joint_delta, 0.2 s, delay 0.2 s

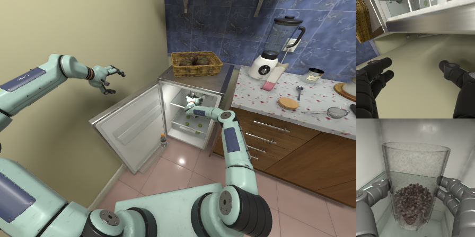R joints 23 82 40 61 30 -65 43, 975 -336 624, 89 -41 -20, -42 -91 1, 92, tips 0 -61 177, 15 53 178, -15 54 178. L joints 48 42 77 84 -74 55 -31, 780 260 938, 66 -34 -67, -42 57 -71, 100, tips 0 62 177, 15 -60 179, -15 -61 178. Torso joints 247. Camera 49 -13 1333, 67 -11 -73, -16 -99 0

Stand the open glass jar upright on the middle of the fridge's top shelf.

R450557465271478695421485t500528497i500479498m500477498 L501500501500501500499501t500500500i500500500m500500500
